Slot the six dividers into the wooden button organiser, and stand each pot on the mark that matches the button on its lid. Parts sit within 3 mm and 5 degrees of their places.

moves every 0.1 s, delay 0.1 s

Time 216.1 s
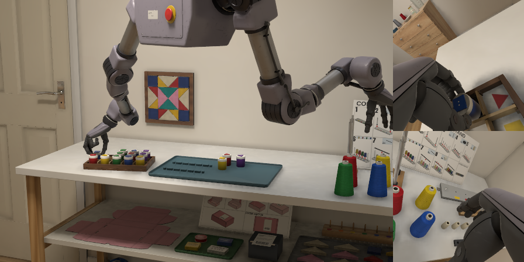C512 R643592687500600500580500560096t515488623i526605624m505606625r484606622l460602603e556567637 L393645820500600500600500499030t515476624i523430625m505432625r488458556l472460551e426551751

hold
Lt501490498i500506499m500504499r500499500
L500501500t500497500i500502500m500501500r500499500
Lt500501500i500499500m500499500r500501500
L500500500r500501500
Lt500501500i500499500m500499500
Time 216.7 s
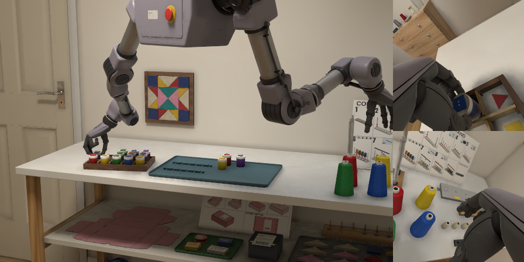C512 R643592688500600500580500560096t515488623i526605624m505606625r484606622l460602603e556567637 L393645820500600500600500499033t514478625i523429626m505431625r488458556l472460551e427551751

Li500499500m500499500
Lt500503500i500497500m500497500
Lt500505500i501495500m500494500r500501503l500501502
Lr500501505l500501504
Li500498500r500500506l501502505
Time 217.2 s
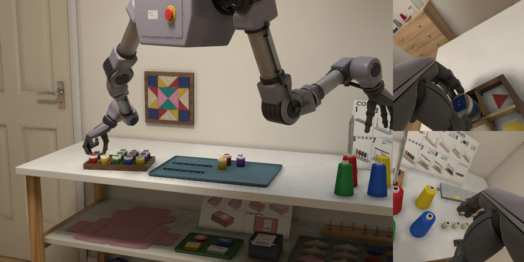C512 R643592687500600500580500560096t515488623i526605624m505606625r484606622l460602603e556567637 L393645820500600500600500499039t514481625i523426626m505427625r488458557l472461552e427551751

Lr500501506l500501505
Lt501500500r500501505l500501504
L500498500
L500487501
